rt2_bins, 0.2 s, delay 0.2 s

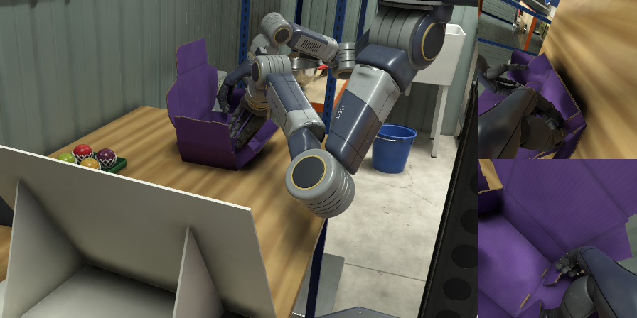R 498 -121 874, -14 -8 -99, 97 18 -15, 70, tips 15 5 125, 21 89 126, 4 89 126, -12 90 122, -27 90 109. L 416 84 855, 45 12 -88, -7 99 10, 0, tips 15 -39 124, 20 -53 126, 4 -53 124, -12 -49 122, -27 -51 110. Base. Camera 31 1141 1280, 32 -87 -38, -93 -37 6

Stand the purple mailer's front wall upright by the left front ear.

0 128 128 128 128 128 128 48 128 128 128 128 128 128 128 128 128 128 128 128 128 128 128 136 128 126 128 157 132 255 128 129 128 128 128 128 128 128 128 128 128 128 128 128 128 128 128 128
